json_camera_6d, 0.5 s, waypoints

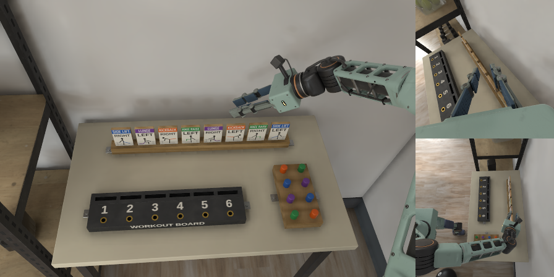R 90 -92 996, -75 21 63, 28 -75 59, 32. Base. Camera 1757, 3 -60 -80
{"arm": {"position": [0.090, -0.092, 0.996], "rotation": [-0.598, -0.623, -0.505, 0.283, -0.753, 0.594], "gripper": 0.032}, "base": [0.000, 0.000, 0.000]}

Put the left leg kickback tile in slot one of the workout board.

{"arm": {"position": [0.088, -0.067, 1.043], "rotation": [-0.588, -0.445, -0.676, -0.070, -0.804, 0.591], "gripper": 0.032}, "base": [0.000, 0.000, 0.000]}
